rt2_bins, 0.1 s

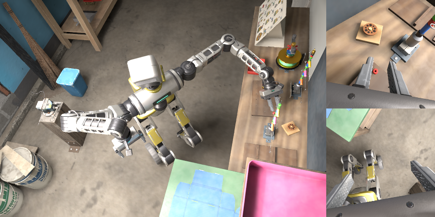R 299 -272 353, 0 0 -100, 0 -100 0, 110. L 464 508 82, 67 -20 -71, -28 -96 1, 28. Base. Camera 863 -241 1388, -52 16 -84, 55 82 -19

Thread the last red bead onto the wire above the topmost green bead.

0 128 128 128 128 128 128 0 128 129 125 128 127 128 190 128 128 128
